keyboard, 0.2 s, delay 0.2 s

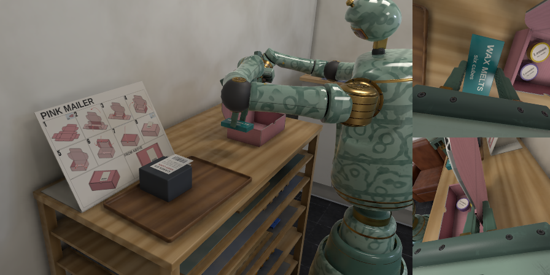R 207 439 1560, -45 50 -74, -85 0 52, 8. L 125 484 1280, -15 98 10, 59 1 81, 54. Base. Camera 606, 1 39 92, 100 -2 0

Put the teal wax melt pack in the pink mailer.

R> x8 L> d23 f2 w40 x2
